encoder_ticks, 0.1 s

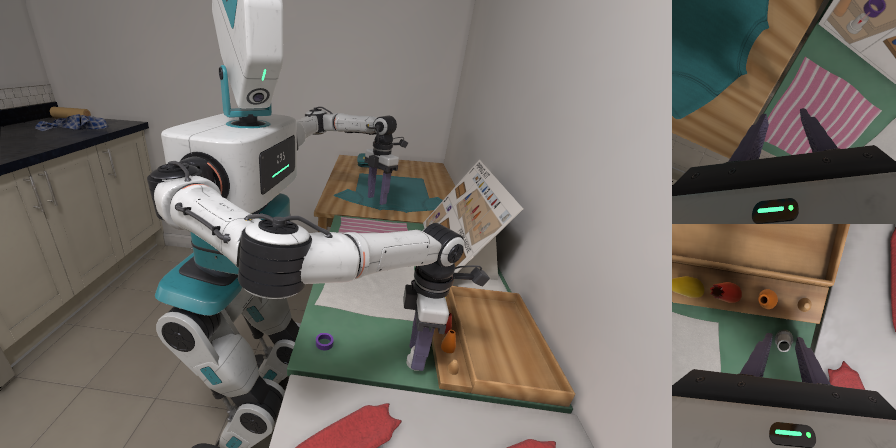R joints 93 35 -103 84 -86 80 -140, 527 -197 30, 0 0 -100, 14 -99 0, 44. L joints 97 92 -90 118 -87 96 -106, 335 436 103, 0 0 -100, 74 -67 0, 60. Torso joints 304. Base. Camera 475 -746 577, -21 87 -45, 96 26 5
3111,2448,882,3000,1073,2956,455,44,3146,3094,1026,3394,1059,3140,846,60,304,0,0,2048

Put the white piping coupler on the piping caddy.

3111,2448,882,3001,1073,2956,455,4,3146,3094,1026,3394,1059,3141,846,60,304,0,0,2048
